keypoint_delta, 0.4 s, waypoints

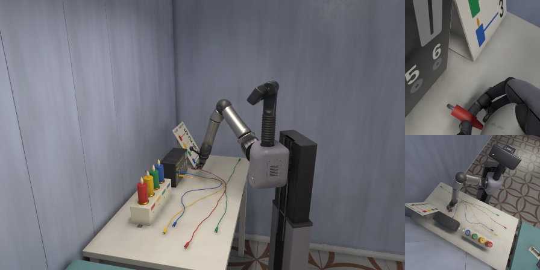R -52 839 1826, -48 86 -19, 24 34 91, 3, tips 16 27 90, 15 47 92, 6 37 53, -9 37 46. Base. Camera 881, 0 31 95, 100 1 0

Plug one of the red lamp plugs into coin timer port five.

R473504508494496504491493496t501507497i501494497m500500500r500500500 B500500500
